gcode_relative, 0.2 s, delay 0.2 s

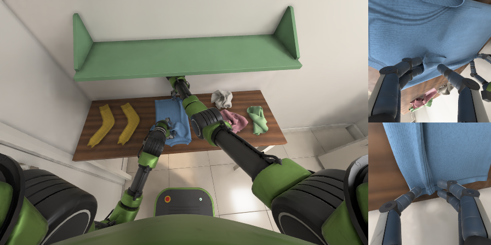R 722 39 832, 12 22 -97, -13 97 20, 30, tips 0 -24 145, 12 23 147, -12 23 147. L 485 72 840, 48 -29 -83, 87 14 46, 30, tips 0 24 145, 12 -23 147, -12 -23 146. Base. Camera 102 1 1531, 52 0 -85, 0 -100 0

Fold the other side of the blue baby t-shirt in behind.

T1 G91 G1 X-1.3 Y9.8 Z-0.3 A1.0 B-0.5 C0.0 S29.6
T2 G91 G1 X-0.1 Y1.5 Z2.1 A0.9 B1.3 C-0.1 S28.8
